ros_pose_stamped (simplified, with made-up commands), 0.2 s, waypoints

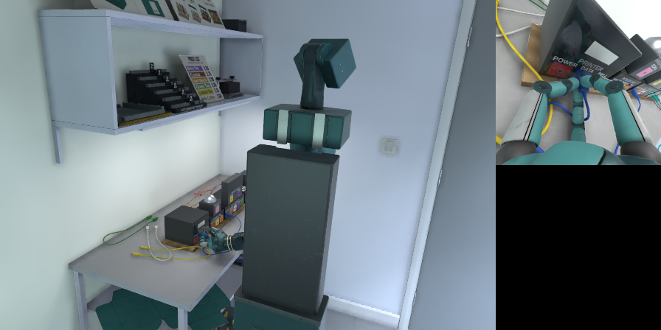R 330 495 882, 42 87 -24, 91 -41 11, 6, tips 0 -8 150, 11 6 152, -12 7 152. Base. Camera -913 -218 1671, 88 37 -30, 40 -92 4
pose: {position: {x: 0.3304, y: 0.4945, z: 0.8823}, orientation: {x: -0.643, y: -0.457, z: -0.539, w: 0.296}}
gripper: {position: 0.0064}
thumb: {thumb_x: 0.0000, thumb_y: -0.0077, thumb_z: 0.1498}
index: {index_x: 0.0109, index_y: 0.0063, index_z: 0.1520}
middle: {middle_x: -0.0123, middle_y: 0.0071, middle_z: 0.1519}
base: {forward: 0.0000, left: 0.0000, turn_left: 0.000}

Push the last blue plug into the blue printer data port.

pose: {position: {x: 0.3340, y: 0.4961, z: 0.8803}, orientation: {x: -0.591, y: -0.523, z: -0.485, w: 0.377}}
gripper: {position: 0.0000}
thumb: {thumb_x: 0.0000, thumb_y: -0.0083, thumb_z: 0.1496}
index: {index_x: 0.0023, index_y: 0.0015, index_z: 0.1473}
middle: {middle_x: -0.0052, middle_y: 0.0029, middle_z: 0.1483}
base: {forward: 0.0001, left: 0.0000, turn_left: 0.000}
